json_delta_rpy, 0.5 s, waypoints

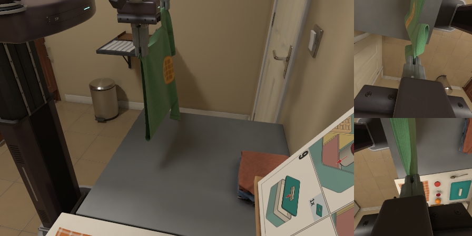R 406 -140 1211, 0 0 -100, 100 0 0, 5. L 405 137 1277, 0 0 -100, -100 1 0, 3. Base. Camera 618 -762 1424, -16 83 -54, 98 19 1

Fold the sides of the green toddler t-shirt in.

{"right": {"position": {"x": -68.9, "y": 1.0, "z": -3.0}, "rotation": {"roll": -0.2, "pitch": 0.8, "yaw": 0.0}, "grip": 0.07}, "left": {"position": {"x": -68.2, "y": 0.7, "z": -0.4}, "rotation": {"roll": 0.0, "pitch": 0.2, "yaw": 0.1}, "grip": 0.01}}
